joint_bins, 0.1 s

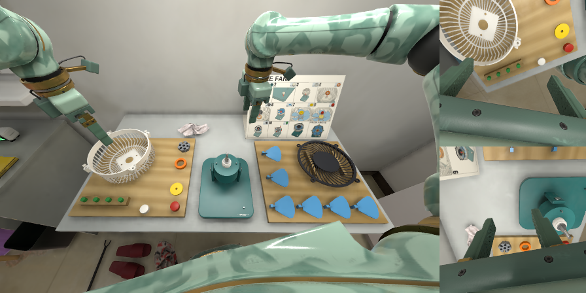R joints 115 40 -108 99 133 -99 -3, 494 -199 1046, 0 0 -100, -100 2 0, 55. L joints 110 49 -95 101 138 -114 38, 484 250 1079, -1 0 -100, -78 -62 0, 110. Torso joints 338. Base. Camera 139 -16 1366, 59 -13 -79, -22 -98 0

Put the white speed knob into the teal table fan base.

128 128 128 128 128 128 128 126 128 128 128 128 128 128 128 255 128 126 128 118
